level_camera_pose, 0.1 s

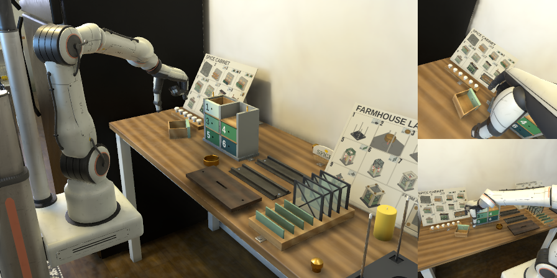R -160 519 1621, 3 99 17, 74 -14 66, 78, tips 22 -1 177, 22 134 178, 8 62 105, -14 57 93, -30 55 85. Base. Camera 694, -1 39 92, 100 2 0
R460630655503599517574486566078t500500500i500500500m500500500r500500500l500500500 B500500500

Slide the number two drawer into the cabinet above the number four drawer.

R461631657502599514563488577078
